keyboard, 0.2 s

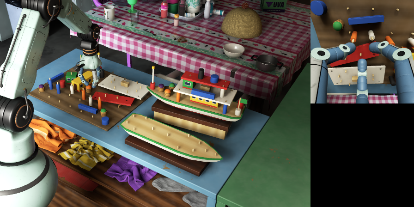R -259 976 1546, 0 100 -1, -46 1 89, 28, tips 0 -22 146, 19 11 147, -19 11 147. Base. Camera 1124, 1 57 82, 100 -3 0

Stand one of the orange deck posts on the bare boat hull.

B 34 23 4.2
